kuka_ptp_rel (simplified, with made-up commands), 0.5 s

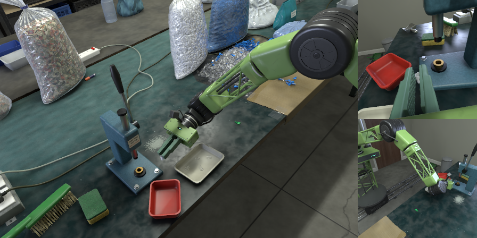R joints -7 71 68 82 76 39, 1043 362 81, -6 96 -27, 99 8 7, 10. Torso joints 645. Base. Camera 525 689 753, 59 -48 -65, -69 -71 -10

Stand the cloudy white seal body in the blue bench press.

PTP_REL {A1 -2.27, A2 1.32, A3 -0.30, A4 6.40, A5 -0.70, A6 2.21}
GRIP(0.0)
